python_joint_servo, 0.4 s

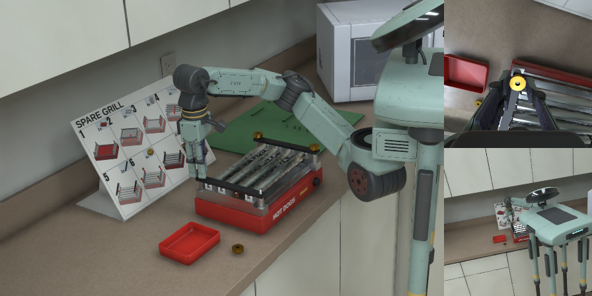R joints 42 110 -67 99 -65 109 -115, 668 88 138, 0 0 -100, -1 -100 0, 26. Torso joints 617. Base. Camera 32 1466 894, 35 -84 -42, -93 -35 -7
arm.servo_j([0.741, 1.915, -1.163, 1.723, -1.142, 1.895, -2.002])
arm.gripper.move(0.026)
torso.move(0.617)
base.move(0.000, 0.000, 0.000)

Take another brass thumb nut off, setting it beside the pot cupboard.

arm.servo_j([0.729, 1.904, -1.145, 1.711, -1.154, 1.921, -2.526])
arm.gripper.move(0.000)
